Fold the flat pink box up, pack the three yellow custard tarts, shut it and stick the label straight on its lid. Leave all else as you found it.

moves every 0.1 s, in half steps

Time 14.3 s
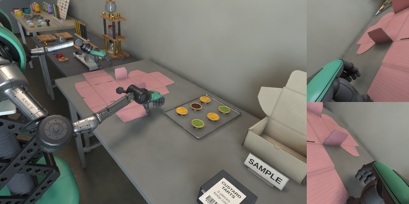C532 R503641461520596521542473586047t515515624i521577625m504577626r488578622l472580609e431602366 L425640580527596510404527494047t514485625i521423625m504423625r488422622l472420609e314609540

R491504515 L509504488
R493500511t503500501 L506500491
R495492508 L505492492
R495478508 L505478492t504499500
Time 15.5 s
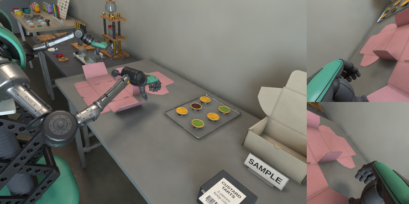C532 R498624469520596520542473587048t514514624i521577625m504577626r488578622l472580609e434600368 L430623573527596511404527494048t514486624i521423625m504423625r488422622l472420609e318607542

R503488501 L499488503t508492500
R512494485 L490496518t507493500
R522500468t498499500 L479502534t498501500
R524520459t494495500 L474522537t494505500
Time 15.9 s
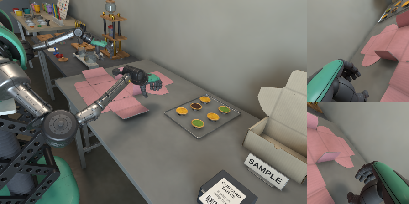C532 R500623467520596521542473586041t521522624i521577625m504577626r488578622l472580609e434599367 L428622575527596510404527494040t521478624i521423625m504423625r488422622l472420609e317606543

R525546461 L474544537
R520566471 L480566529
R511570484 L489570516
R503560493t499499500 L496560505
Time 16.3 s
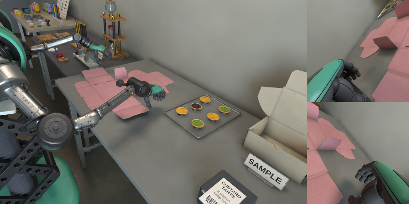C532 R504634461520596521542473586045t516517624i521577625m504577626r488578622l472580609e432600365 L424633581527596510404528494045t516483624i521423625m504423625r488422622l472420609e314607541

R500542500 L500540500
R498522501 L501522497
R498510501 L501510497
hold
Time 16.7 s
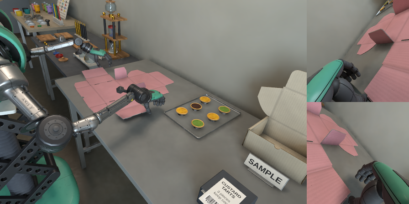C532 R504640461520596521542473586046t515517624i521577625m504577626r488578622l472580609e431602365 L424639581527596510404528494045t516483624i521423625m504423625r488422622l472420609e313609540

hold
hold
R494494506 L502494496
R488488515 L505488490
R481476526 L512476481
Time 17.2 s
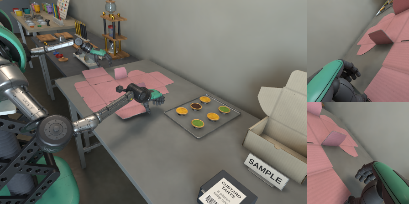C532 R503639462520596521542472586046t515516624i521577625m504577626r488578622l472580609e431602366 L425638580527596510404528494046t515483624i521423625m504423625r488422622l472420609e314609540

R478466532 L517464473
R471456541 L523456465
R469456545t505503500 L528454457
R464462553502500503500t508504500 L534462449497500499500t506497501
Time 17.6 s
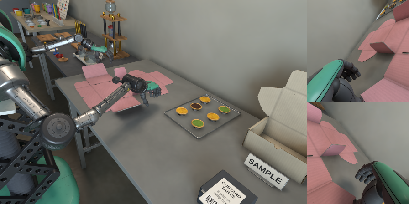C532 R499631468520596520542473586049t507513624i521577625m504577626r488578622l472580609e432602368 L429630575527596511404528494049t509487624i521423625m504423625r488422622l472420609e316608541

R461472559503500505500t511505501 L537472442494500499500t509496501
R457488564505498509500t512504501 L541486437490502499500t509496501
R458500566507498512500t510504501 L546500434487504498500t509496500
R462508564506498510500 L544508438490502499500
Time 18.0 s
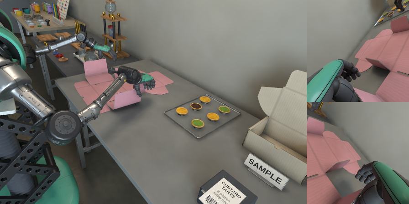C532 R490627480515596523542473586046t517516624i521577625m504577626r488578622l472580609e434605376 L436626563527596505404527494046t516484625i521423625m504423625r488422622l472420609e322610539

R464516555 L538514444493500500500t504497500
R475512536501500502500t503503500 L523510465
R491498512 L507500489t503497500
R514476480t502502500 L486478520499500498500
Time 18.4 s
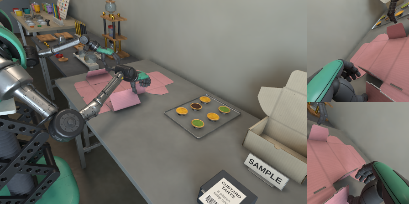C532 R485629488512596524542473586045t518517625i521577625m504577626r488578622l472580609e433607381 L441628555527596502404527494045t517483625i521423625m504423625r488422622l472420609e326611537

R530458453t501501499 L469458545
R541446437 L459446563t501499500
R542444434t499500500 L457446564
R533454447 L466456551t499500500
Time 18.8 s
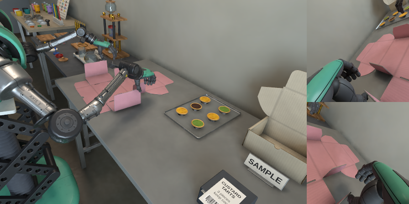C532 R493619477513596525543472586044t518518624i521577625m504577626r488578622l472580609e435602374 L434618566528596502404528494044t518482625i521423625m504423625r488422622l472420609e322607542

R521468466t497499500 L477470535t498501500
R511486484t497498500 L487484517
R506494494 Lt498502500
Rt499499500
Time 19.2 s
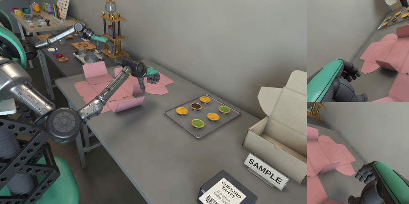C532 R496615473512596525543473586046t515517624i521577625m504577626r488578622l472580609e436599372 L431614570528596501404528494045t516483625i521423625m504423625r488422622l472420609e321605544

L500500500
hold
R491498496 L494498494
R478498490502498499500 L483498484501502497500
R455496481505494497500 L463496466501506494500
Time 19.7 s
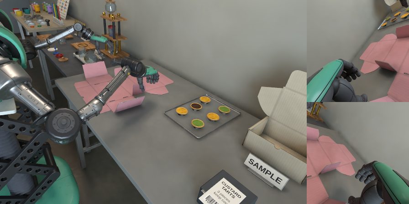C532 R495615472512596525543472586046t515516624i521577625m504577626r488578622l472580609e436599370 L431614570528596502404528494046t515484625i521423625m504423625r488422622l472420609e319605544

R427492470508490498500e472488431 L441492447500510493500
R408488460508488498500 L426490433499512491500
R398490457508486498500 L419490425499514491500e406510469
R397496458510482496500 L417496422499516491500
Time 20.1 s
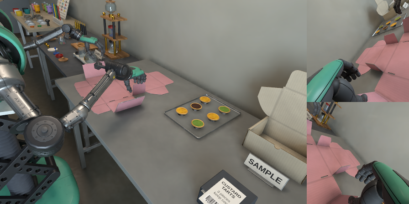C532 R477613465513594531535466587046t515516624i521577625m504577626r488578622l472580609e428596354 L417612557534594500406534502046t515484625i521423625m504423625r488422622l472420609e303607540

R397502458508478498500 L418500424498520492500
R400510460508474498500 L422510426498524492500
R406518466509472499500 L430518432496528490500
R426536475512470500500 L448536443495530489500e452520438
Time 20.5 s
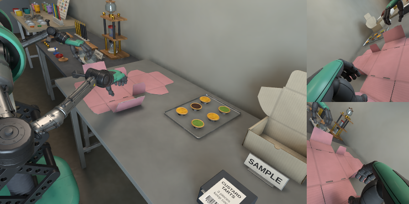C532 R457615457509592539520460589046t515516624i521577625m504577626r488578622l472580609e418587339 L402614542540591494410540516046t515484625i521423625m504423625r488422622l472420609e285608530

R453558489516470499500 L472556458493532485500
R477576500519470500500 L492574472492532484500
R487584506519470500500 L503584482491530482500
R491576508518472498500 L506578487494526483500
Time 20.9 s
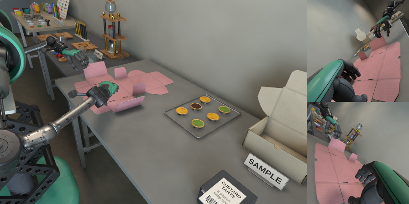C532 R450626456501587550504450587046t515516624i521577625m504577626r488578622l472580609e409597340 L398625535546587482419550530046t515484625i521423625m504423625r488422622l472420609e284614520

R491564508515478498500 L505564490496520486500
R494550506509486499500 L502548492498514492500
R497538502 L500538496
R500526500 L500526500
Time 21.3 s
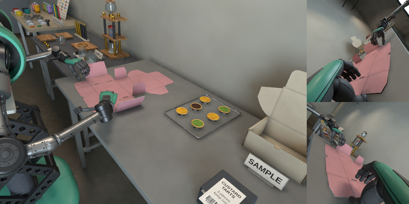C532 R448639458494582557492443582046t515516624i521577625m504577626r488578622l472580609e404607346 L399638533551582473428558539046t515484625i521423625m504423625r488422622l472420609e287618516

R500516500 L500518500
R500514500500500500500
Rt500495501 L503512501
Rt500493501 Lt500505501
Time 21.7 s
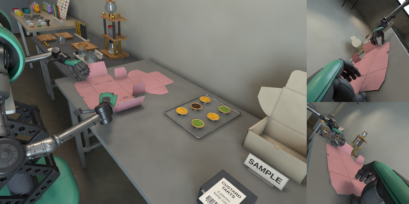C532 R448640458494582557492442581041t515522623i521577625m504577626r488578622l472580609e404607347 L399639533551582473428557539041t515479624i521423625m504423625r488422622l472420609e288618516

Rt500492501 Lt500507501
Rt500490501 Lt500509501
Rt500489501 Lt500510501
R500508504t500488501 L505506497t499511501
R498504508t500486501 L507504493t499512501
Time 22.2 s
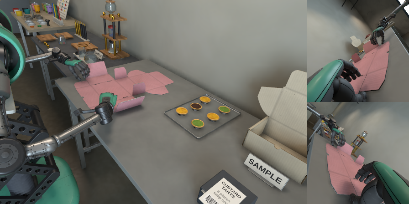C532 R448640458494582557492443581040t515522623i521577625m504577626r488578622l472580609e404608347 L399639533551582473428557539040t515478624i521423625m504423625r488422622l472420609e288618516

R492504514t500486501 L510504487t499512501
R489504521t501487501 L514504480t500511501
R486508520t502489501 L514506480t501510500
R489508516 L512508485
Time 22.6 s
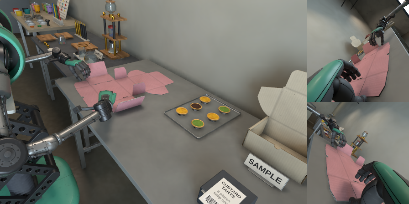C532 R447639461495582557492443582047t513515624i521577625m504577626r488578622l472580609e405608347 L401638530550582473428557539047t512484624i521423625m504423625r488422622l472420609e288618516

R493504511t503492501 L508502490t503508500
R495496508t504493501 L506494494t504506501
R495480508t505494501 L506476494
R492462510t506497501 L506460491t505502501
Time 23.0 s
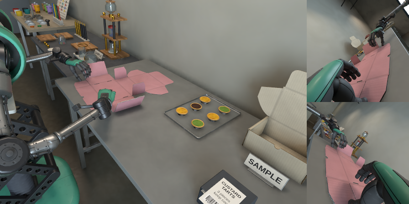C532 R446638462494582557492443582052t513510625i521577625m504577626r488578622l472580609e406607347 L402637529550582473428557539052t513490624i521423625m504423625r488422622l472420609e288618516

R490450513t504501500 L508450486t504498500
R489452516t503506500 L508454483t503493500
R489464516t504510500 L509464485t504490500
R491476512t503513500 L507476489t504488500
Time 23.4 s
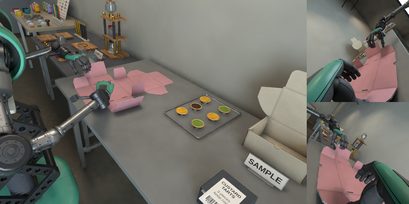C532 R444628465495582557492443582058t515504625i521577625m504577626r488578622l472580609e409604346 L404628526550582473428557539056t515494624i521423625m504423625r488422622l472420609e288617519

R500486500t504515500 L500486500t504486500
R509492488t504516500e499492491 L491492512t503486500
R518506472t502512499 L483506527t502489500
R523522465t498501499 L479522534t498499500
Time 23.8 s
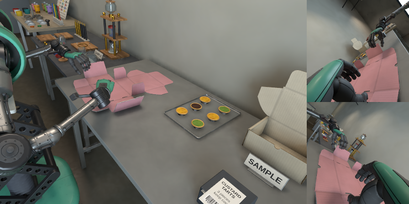C532 R445626463494582557492443582043t518520625i521577625m504577626r488578622l472580609e409603345 L402626528550582473428557539042t518480625i521423625m504423625r488422622l472420609e288616519

R518546472t497497500 L482546528t497503500
R511562484 L489562516
R506556494 L495558508t499503500
R501540497t499499500 L498538501
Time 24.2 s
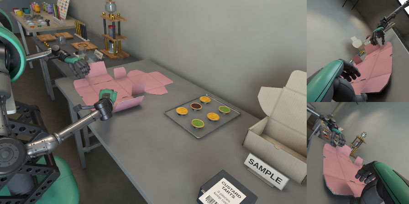C532 R448637459494582557492442581045t516517624i521577625m504577626r488578622l472580609e404607346 L400636532551582473428558539045t515483625i521423625m504423625r488422622l472420609e288618516

R500518500 L499518498
hold
R500502500 L500502500
Rt500498500
Rt500497500 Lt500502500
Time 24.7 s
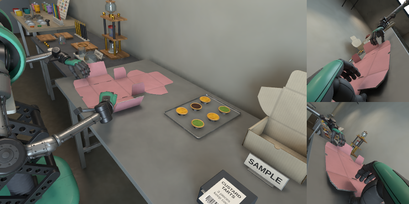C532 R448639459494582557492443581044t515518624i521577625m504577626r488578622l472580609e404608347 L400638532550582473428557539044t515482624i521423625m504423625r488422622l472420609e288618516

R495502503 L502502496
R487502510 L504502491500502500500t500503500
R478500518500502500500t500496500 L508500483
R473494528t501496501 L513492476
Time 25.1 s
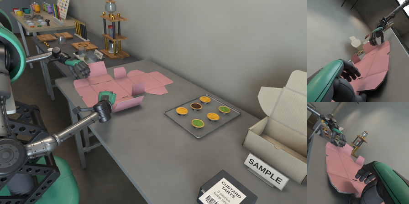C532 R446639460495582557492443582045t514517624i521577625m504577626r488578622l472580609e404608347 L400638531550582473428557539045t514483624i521423625m504423625r488422622l472420609e288618516

R472478534 L520476467
R472456538e526486500 L523456460
R471446544 L528448454
R464454555t501502500 L535452446t501499500
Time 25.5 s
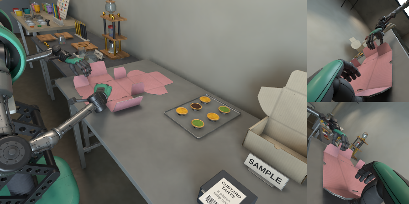C532 R440632468495582557493443582050t514512625i521577625m504577626r488578622l472580609e408606347 L405632523550582473428557539049t514486624i521423625m504423625r488422622l472420609e289618517

R459474563t502503500 L541472440t501498500
R456498567t502504500 L542498434t502497500
R459522560 L540522438499500498500t502496500
R466542551t502506499 L533540447t502495500
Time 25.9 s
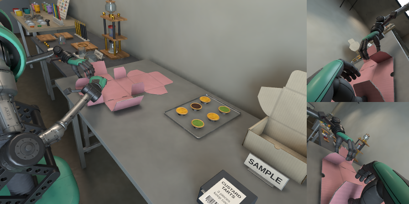C532 R432631481495582557492443582050t515513625i521577625m504577626r488578622l472580609e412610354 L413630511550582473428557540049t514487624i521423625m504423625r488422622l472420609e294620516

R477544535 L525542464t502495500
R486532520t501505499 L514530480t502496500
R500504500t501502500 L500504500
R510474482 L487476517
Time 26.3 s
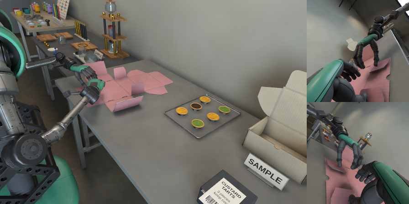C532 R429636485495582557492443582043t516519624i521577625m504577626r488578622l472580609e410614358 L416636506550582472428557539043t516481624i521423625m504423625r488422622l472420609e295622513

R525456461 L474458537
R537450442t499498500 L463452558t499501500
R538460439t499498500 L460462562
R532476450t499498500 L466476551t499502500
